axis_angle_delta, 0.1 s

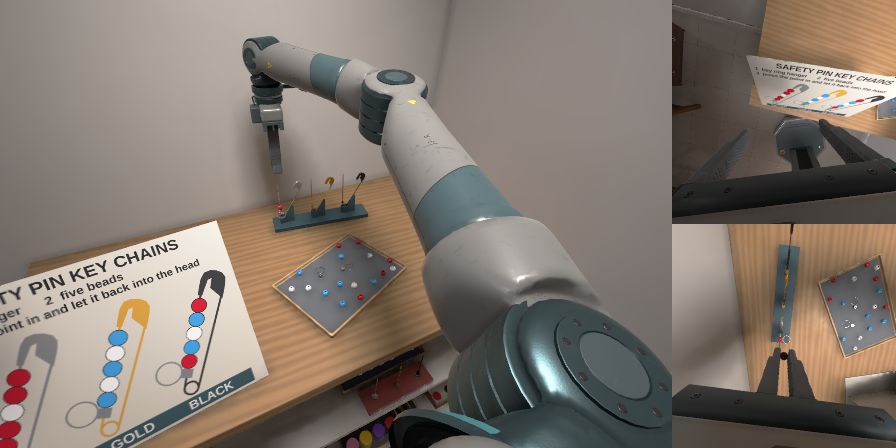R 734 -516 1022, -1 1 -100, -83 55 2, 14. L 515 95 1172, 0 0 -100, 0 -100 0, 128. Base. Head -48 37. Camera 116 -65 1402, 54 -59 -60, -74 -67 0

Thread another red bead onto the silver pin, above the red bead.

right position: 1.0 -0.1 -1.2; rotation: -0.33 -0.27 0.90 2.0; gripper: 1.1
left position: -0.1 0.0 0.0; rotation: -0.89 -0.43 -0.13 0.1
base: 0.0 0.0 0.0
